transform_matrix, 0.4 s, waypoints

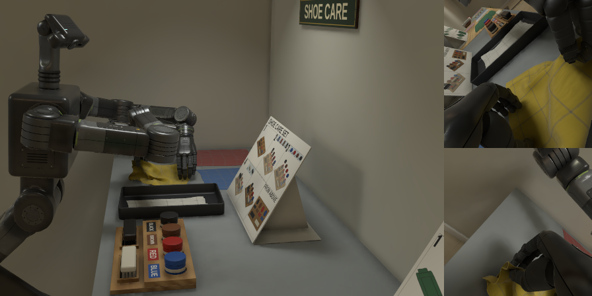R 281 219 62, 0 3 -100, -1 100 3, 0, tips 15 40 125, 21 56 126, 4 54 125, -13 49 121, -27 51 110. L 443 216 15, 0 -1 -100, 8 100 -1, 52, tips 15 -13 124, 21 -80 126, 4 -80 126, -13 -81 122, -28 -82 109. Base. Camera 327 -1640 602, 14 96 -25, 99 -14 0
right matrix: -1.000 -0.007 -0.001 0.281 -0.007 1.000 0.031 0.219 0.001 0.031 -1.000 0.062; gripper: 0.000; thumb: 0.015 0.040 0.125; index: 0.021 0.056 0.126; middle: 0.004 0.054 0.125; ring: -0.013 0.049 0.121; little: -0.027 0.051 0.110
left matrix: -0.997 0.079 0.002 0.443 0.079 0.997 -0.014 0.216 -0.003 -0.014 -1.000 0.015; gripper: 0.052; thumb: 0.015 -0.013 0.124; index: 0.021 -0.080 0.126; middle: 0.004 -0.080 0.126; ring: -0.013 -0.081 0.122; little: -0.028 -0.082 0.109
base: 0.000 0.000 0.000

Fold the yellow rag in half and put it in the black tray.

right matrix: -1.000 0.002 -0.002 0.281 0.001 1.000 0.030 0.219 0.002 0.030 -1.000 0.062; thumb: 0.015 0.043 0.124; index: 0.021 0.054 0.125; middle: 0.004 0.055 0.125; ring: -0.013 0.050 0.121
left matrix: -0.997 0.080 -0.001 0.442 0.080 0.997 -0.015 0.216 0.000 -0.015 -1.000 0.013; gripper: 0.010; thumb: 0.018 -0.046 0.116; index: 0.020 -0.063 0.123; middle: 0.004 -0.071 0.123; ring: -0.013 -0.074 0.122; little: -0.028 -0.075 0.109
base: 0.000 0.000 -0.001
